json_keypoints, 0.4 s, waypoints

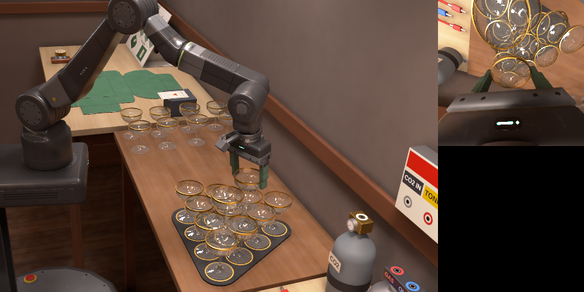R 606 -342 221, 13 11 -99, -62 78 0, 81. Base. Camera 288 -1489 908, 18 87 -45, 98 -17 6
{"arm": {"points": [589.7, -355.1, 338.8, 637.2, -382.0, 220.5, 574.3, -302.4, 220.7]}, "base": [0.0, 0.0, 0.000]}

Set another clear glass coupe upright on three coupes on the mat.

{"arm": {"points": [584.8, -358.9, 323.4, 636.6, -391.9, 205.0, 564.6, -300.4, 205.3]}, "base": [-0.3, 0.3, 0.000]}
